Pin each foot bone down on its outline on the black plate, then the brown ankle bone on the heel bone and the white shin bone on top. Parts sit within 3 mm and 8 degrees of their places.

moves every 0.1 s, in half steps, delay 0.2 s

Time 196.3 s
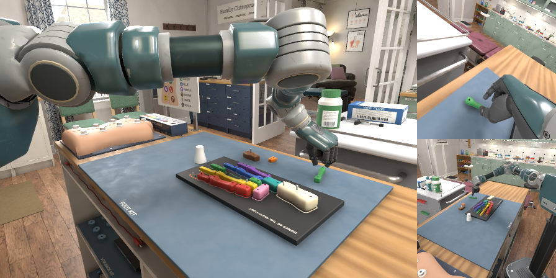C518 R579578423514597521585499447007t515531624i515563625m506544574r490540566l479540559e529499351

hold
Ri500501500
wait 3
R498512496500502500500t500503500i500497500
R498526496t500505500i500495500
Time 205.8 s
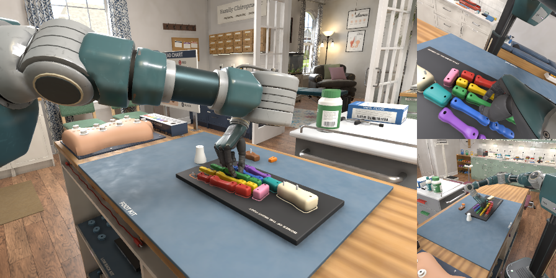C518 R516581418515597479422498437005t515532625i516559626m506544566r490542559l478541553e525520369

R488462510508526504500t500499500r500499505
R487474522512540506500t500501500i500501500m500500502
R489490534514550509500m500500502r500499504l500500502
R496496544518556507500m500500502
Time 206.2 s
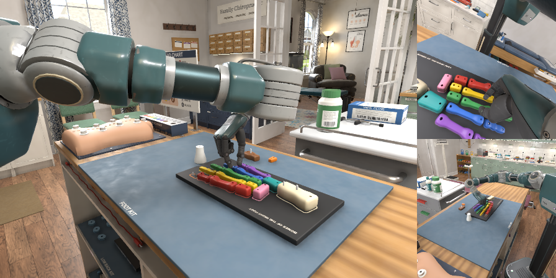C518 R514574420511597480416499445008t515530625i515562626m506544567r490541561l478541555e526517367

R504498548518556505500i500500499m500500502r500500502l501498503
R516498553520556503500m500500502l501498503
R528498557520556501500m500500502r500500501
R540498558520558497500m500500502
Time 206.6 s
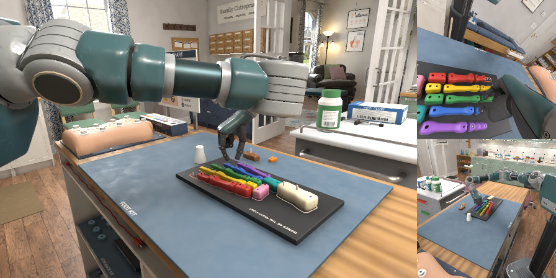C518 R514573431500600491401499487007t515531625i516562625m507544570r490541565l478540558e527514364

R550498558520558495500m500500502
R562498556520556493500
R574498553520556491500m500500502
R584500547520556489500
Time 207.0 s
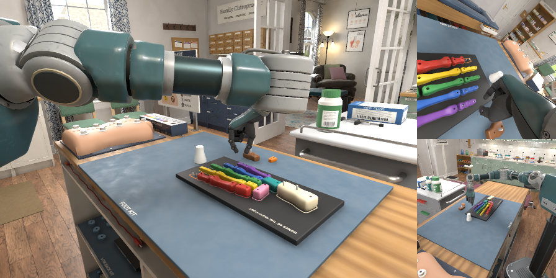C518 R524573444502600505404501530007t515531625i516563625m507544572r490540566l479539559e528512361

R591502539518554489500m500499501
R583510529514546489500
R567518521510536488500
R540522509506522492500
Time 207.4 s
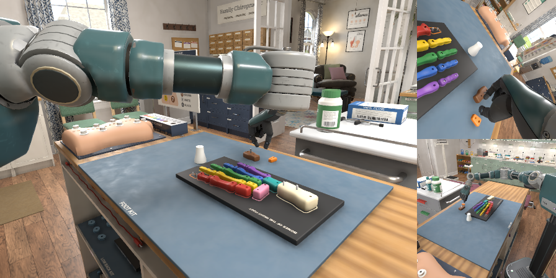C518 R541574454512598514421501562007t515531625i516563625m507544574r490540566l479539559e528511359

R516520501504510496500
R502510498
R498502498
hold
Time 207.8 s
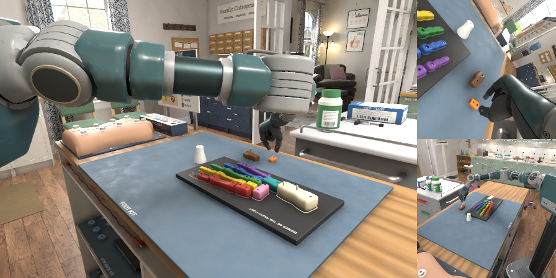C518 R551578457519597516434501575007t515531625i515563625m507543574r490540566l479539559e528512360

hold
Rt500494499i500506500
Rt500490499i500510500
Rt500491500
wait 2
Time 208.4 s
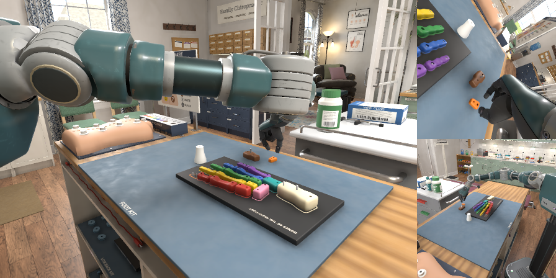C518 R551578457520597516434501575011t515528624i516565625m507543574r490540566l479539559e528513360

hold
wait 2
R498510496t500508500i499496501
R496524496
R496534496500498498500i500495500
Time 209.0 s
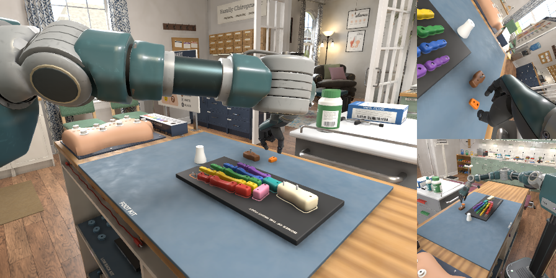C518 R551579457520597516434501575022t515521625i515573625m507543574r490540566l479539559e528513360

R498534496t500506500i500492500
R498526496t500505500i501493500
R496514498t500505500i500493500e498508512
Rt500505500i501492500
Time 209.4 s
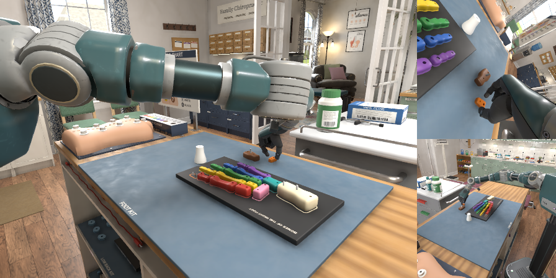C518 R551584456520597516433501574012t515529625i515568626m507543574r490540566l479539559e527516361

R498502498t501505498i501495498
Rt501509497i502490497m500500498r500500498l500500499
Rt501514495i502486495m500500497r500500497l501500497
Ri502486495m500500497
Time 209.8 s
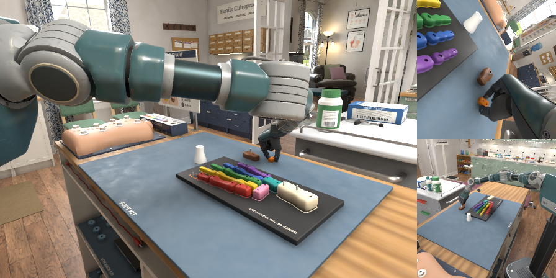C518 R551587456520596517433501574006t515532625i515562627m507543574r490540566l479539559e527516361

Rt501514496i502485495m500500497r500500497l501501497
Rm500500497r500500497l501501498
Rm500500497l500500498
R498500496m500500497r500500497l500500498
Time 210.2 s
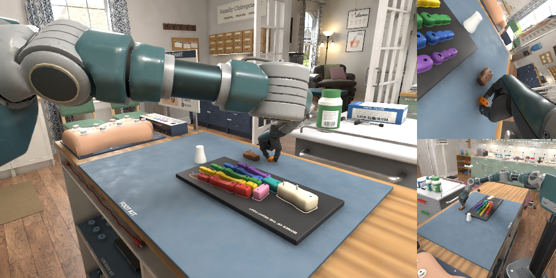C518 R551587457520597517433501574004t515533624i515562626m507544570r490540562l479540556e527516361

R496486496498502500500
R492470496498506500500m500500497r500501497l500501498
R480446495500512500500t501511496i502488496m500500497l500501498
R468434493500520500500t501507498i501491498r500501498
R458444492500528500500t501506498i501493498m500501499r500501499
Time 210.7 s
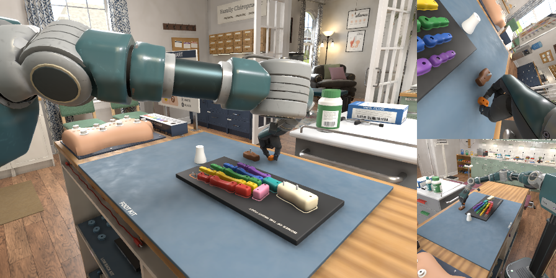C518 R551585456520597516434502575004t515533624i515561626m507544567r490540559l479540553e527514360

R454464492500532500500r500501500l500500501
R456482490500530500500m499500501r500501501
R460494491500528500500t501509498i501492498
R462498491500526500500t501510497i501490497r500501500
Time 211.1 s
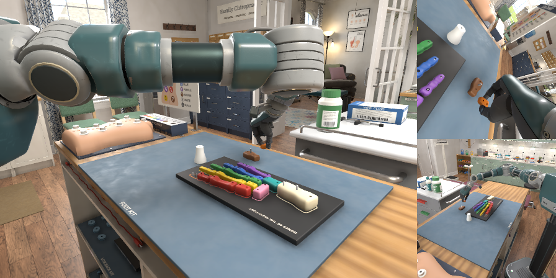C518 R543573455523597512450502587006t515532624i515561626m507544564r490542557l478541552e529502353

R462500489500526500500t501511497i502489497m500501499r500501499l501501499
R464498487502526500500t501512497i502487496m500501498r500501498
R464498487502524500500t501510497i502489496
R465500485500526500500t501512497i502488496l500500499
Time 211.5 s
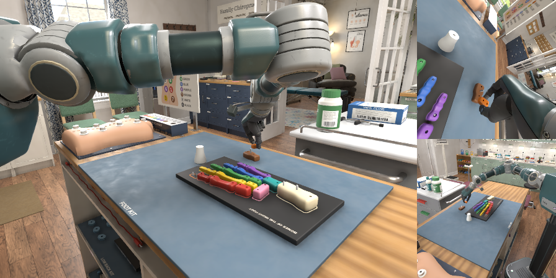C518 R536573454525596507466502594005t515533624i515562626m506544565r490543558l478541553e529497350

R463500485500528500500t501513496i502487496
R459500482500528500500t502514496i502486496
R455498478500530500500
R451500474500534500500
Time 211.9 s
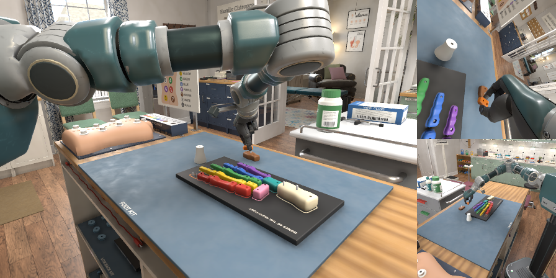C518 R527573451526596503486501599005t515533624i516561626m506545563r490543556l478542551e529494349

R445500470500538500500
R437500464500544500500
R430500457500546500500
R426500453500546500500
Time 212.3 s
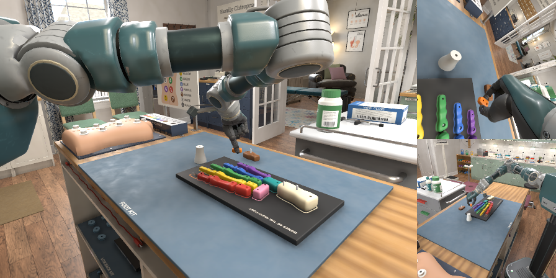C518 R517573446526596496511501599005t515533624i516561626m506545563r490543556l478542551e529496350

R424500451500548500500
R422500449498548500500
R422502447498544498500
R430512451498538498500
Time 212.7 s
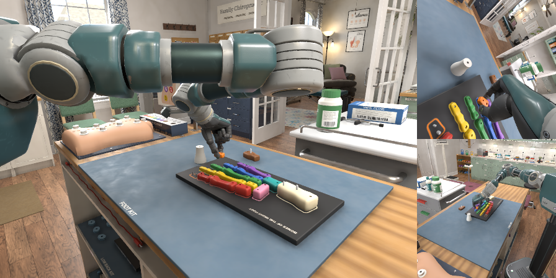C518 R503572437524597490541500591005t515533624i516561626m506545563r490543556l478542551e529506355

R442520458498532500500e476564541
R461524473498520500500
R479524485498510500500
R492516494t501512497i502488496
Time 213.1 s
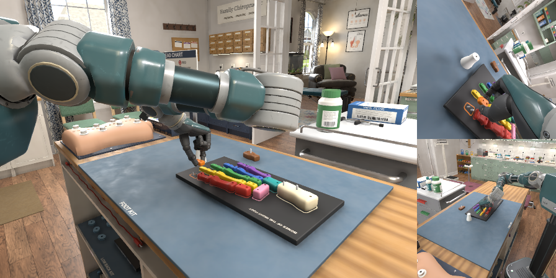C518 R487574426519597483569499572005t515533624i516561626m506545563r490543556l478542551e525522364

R496506498t500508498i501492497
Rt501506498i501493498m500500501r499500501l500500501
Rm500500502r499499501
Rt501507498r500499502l501499502
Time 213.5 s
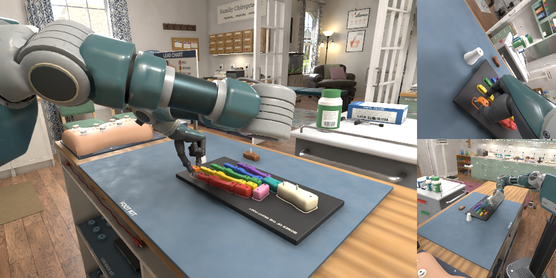C518 R484578425518597482572500569005t515533625i516561626m506545563r490543556l478542551e523526366

hold
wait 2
R498500498
R498502498500498500500
R498506500
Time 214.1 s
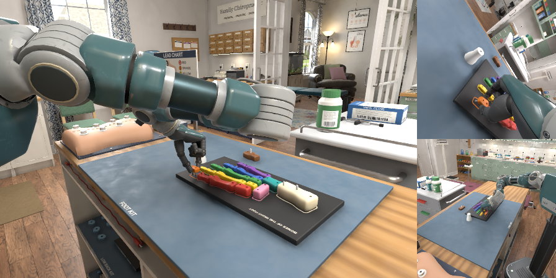C518 R484578425518597481572500569006t515532624i516562626m506545565r490542558l479541553e523526366

R498508500
R498508498
R498508498
R498508498
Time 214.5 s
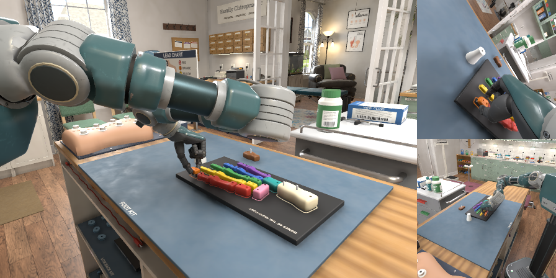C518 R484580425518597481571500570006t515532624i516562626m506545565r490542558l479541553e523526366

R498508498
R498506498
hold
hold
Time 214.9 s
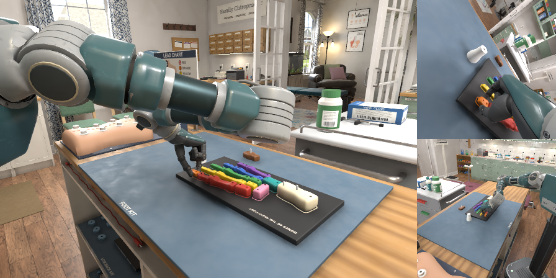C518 R484581425518596481571500570006t515532624i516562626m506545565r490542558l479541553e523527366

hold
R498500498t500503499i500496499
Rt501500500i500499500
Rt500499500i500501500
R498496498t500499500i500502500
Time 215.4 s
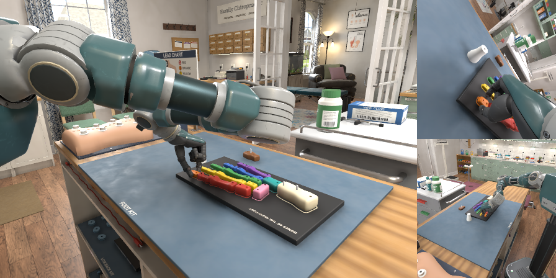C518 R484582425518597481571500570006t515532624i515562626m506545565r490542558l479541553e523527366

R500484500t500498500i500503500
R504470504502502502500t500497500i500503500
R519460517504504504500t500492500i500508500m500499503r500500502l500500502
R539456531504506504500t500494500i500506500m500499505l500499504
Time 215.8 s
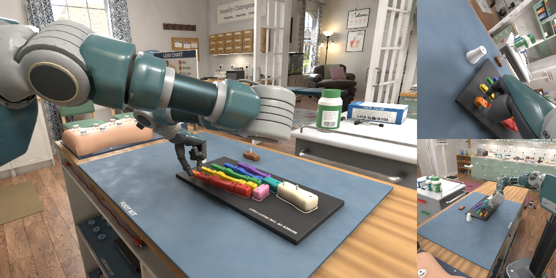C518 R484580425518597481572500570010t516530624i516565626m506545565r490542558l479541553e523527366

R562468550506508506500m500501504
R578486565510510508500m500501504r500500502l500499504
R585494571512512508500i499500499m500500502
R587496571512512508500m500500502r500500502
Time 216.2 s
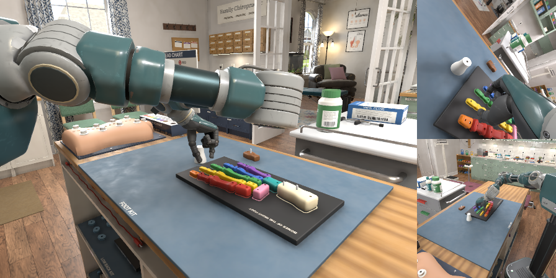C518 R495573434513598484575501566019t516524624i516571626m506545569r490542561l479540557e526520364

R587498573512512508500m500500502r500500502l500500501
R587498573514512507500m500500502
R585498571514512507500r500500502
R582496567512512506500m500499501
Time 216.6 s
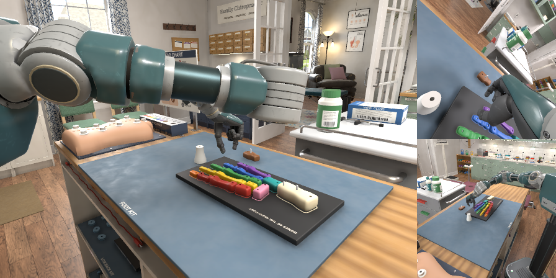C518 R515573450505599491581501559019t516523624i515571625m506545572r490542563l478539559e526517363

R568498555510510504500m500499501r500499501
R549500540508506502500
R525504521506504500500r500499501
R506506506
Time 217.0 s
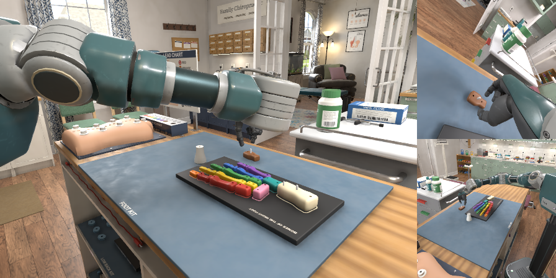C518 R531573463500600498585501552019t516523624i515571625m506544574r490541565l478539559e524521368

R498508500r500499501
R498508498
hold
R498500498
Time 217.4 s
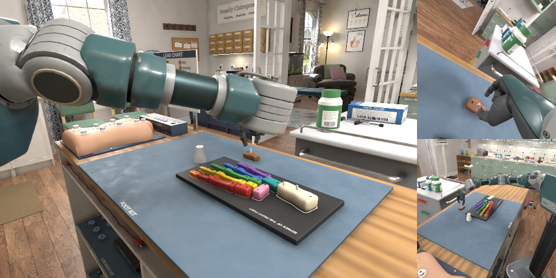C518 R533574466500600499586500551019t516523624i515571625m506543574r490540566l478539559e523523369

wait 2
Rt499494500i500505500
Rt499488500i500511500
hold
Rt500493500
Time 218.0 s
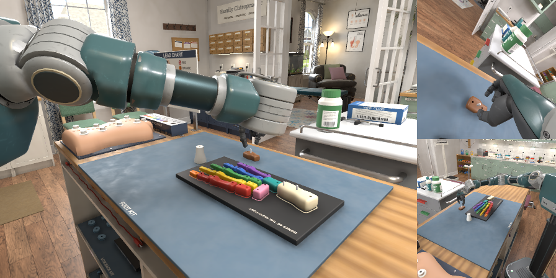C518 R533575465500600499586500551023t515521625i515574625m506543574r490540566l478539559e523523369

hold
hold
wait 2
R498514498t500507500i500495500
R500530498e498504502
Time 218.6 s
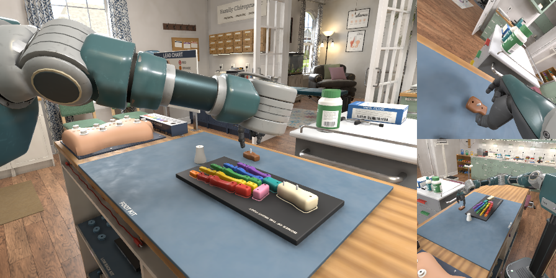C518 R533575466500600499586500551036t515511625i515582625m506543574r490540566l478539559e523523369

R500540498i500495500
R500538500t500504500i500495500
R496530498t500504500i500495500
R496518498i500495500
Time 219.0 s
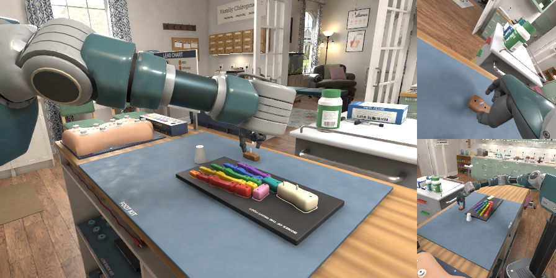C518 R534579465500600499586500551028t515517625i515578625m506543574r490540566l478539559e523524370

Rt500504500i500496500
R498500498t500505500i500496500
Rt500505500i500496500
Rt500500499i500496500
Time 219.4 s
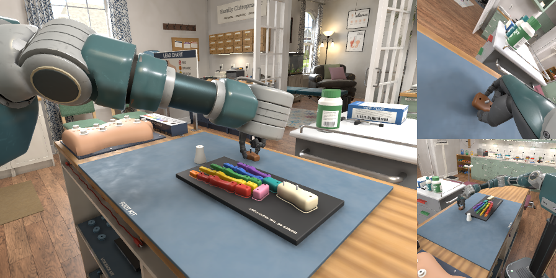C518 R533585466500600499586500551022t515521625i515572625m506543574r490540566l478539559e522526370

Rt501505499
Rt501510498i501492498m500500498r500500498l501500498
Rt501515497i502488497m500500497r500500497
Rt501513497m500500497l501501497
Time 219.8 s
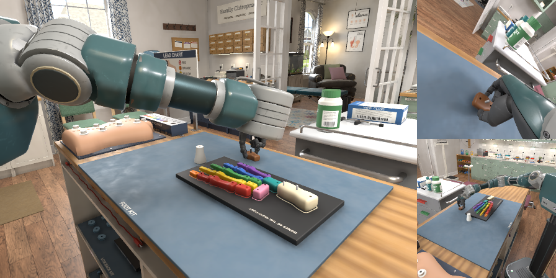C518 R534585466500600499586500551019t515522624i515570626m506543574r490540566l478539559e522526370

Rt501514497i502487497m500500497r500500497
Rm500500497r500500497l501500498
R498496498i501487497m500500497r500500497l500500498
R498482498500496500500
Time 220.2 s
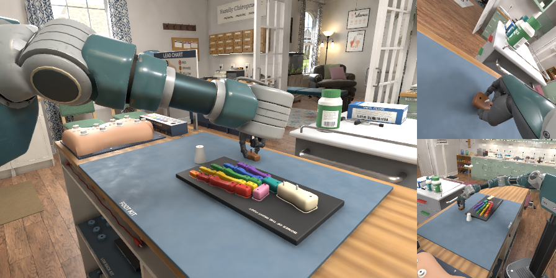C518 R534585466500600499586500551017t515524624i516570625m506543571r490540563l479540557e522526370

R498466500500492500500t501513497m500500497r500500497l500500498
R494446502500478500500
R490432506500462500500m500500497r500501497l500501498
R486430505502450500500
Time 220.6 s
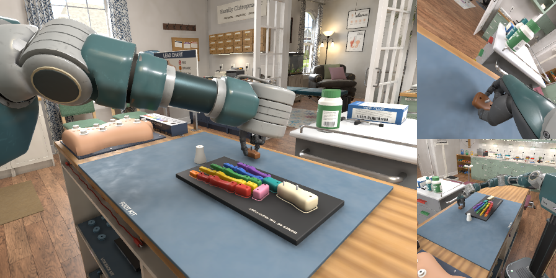C518 R534582466501600499584500554017t515524624i515569625m507543567r491540560l479540554e523524369

R480442503502442502500
R478464499500438502500m500501498r499501499l500501499
R476484495500438500500
R474496489500440500500
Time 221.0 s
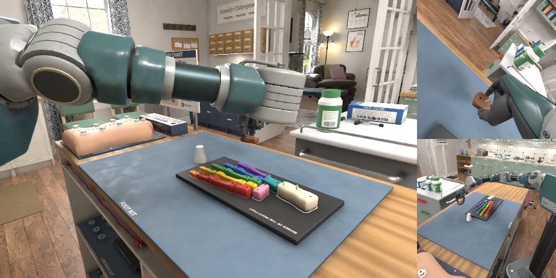C518 R531569467500600500561500580017t515524624i515569625m507543564r491541557l479541552e526516364

R473498483500442502500m500501500r500502499
R473496477502444502500
R473498473502446502500
R475500469500448502500
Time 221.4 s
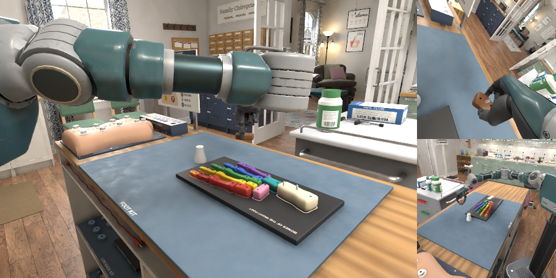C518 R527567466501600499525501597017t515524624i515569625m507544563r490542556l478542551e528510359

R477500465500448500500
R480498459500448500500
R480498455500448502500
R482500451500448502500
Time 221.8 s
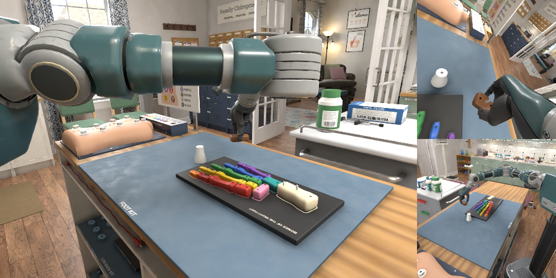C518 R521566461500600500485500599018t515524624i515569625m507545563r490543556l478542551e529505355

R486500449500448502500
R488500442500446500500
R492500438500444500500
R497500430498442502500
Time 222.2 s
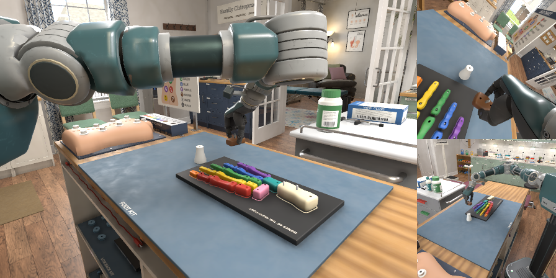C518 R517566450500600500444500583018t515524624i515569625m507545563r490543556l478542551e529498352

R501500426498440502500
R507500422498440500500
R513498418500438500500
R521498415500436500500
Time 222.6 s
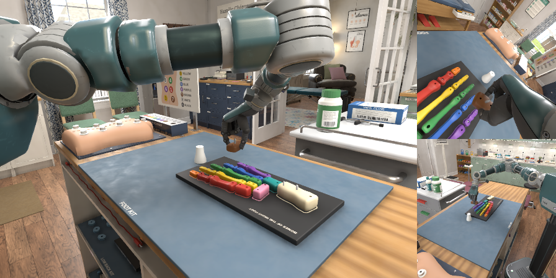C518 R517567438500600500418500557018t515524624i515569625m507545563r490543556l478542551e529493349

R527500413498436500500
R535502413496436500500
R541502415498436500500
R549500416498436500500
